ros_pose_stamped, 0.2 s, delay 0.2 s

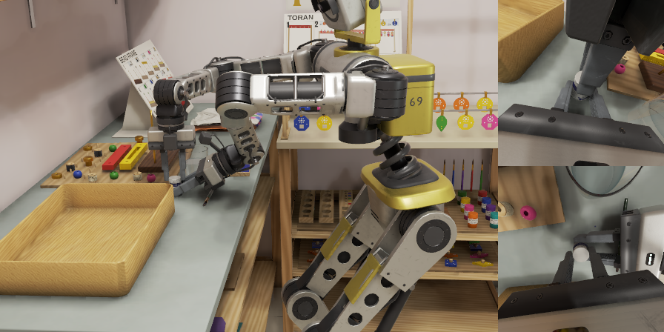R 476 -89 52, 0 0 -100, -99 14 0, 29. L 471 -88 16, 87 -14 -47, -16 -99 0, 31. Base. Camera 506 1539 591, -13 -94 -31, -99 14 -4
right_pose: {position: {x: 0.4756, y: -0.0889, z: 0.0524}, orientation: {x: -0.655, y: 0.756, z: 0.000, w: 0.001}}
right_gripper: {position: 0.0292}
left_pose: {position: {x: 0.4714, y: -0.0879, z: 0.0162}, orientation: {x: 0.854, y: -0.067, z: 0.514, w: 0.042}}
left_gripper: {position: 0.0310}
base: {forward: 0.0000, left: 0.0000, turn_left: 0.000}

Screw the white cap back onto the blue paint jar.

right_pose: {position: {x: 0.4757, y: -0.0889, z: 0.0506}, orientation: {x: -0.640, y: 0.768, z: 0.000, w: 0.001}}
right_gripper: {position: 0.0526}
left_pose: {position: {x: 0.4713, y: -0.0880, z: 0.0165}, orientation: {x: 0.854, y: -0.068, z: 0.514, w: 0.041}}
left_gripper: {position: 0.0003}
base: {forward: -0.0002, left: 0.0000, turn_left: 0.000}
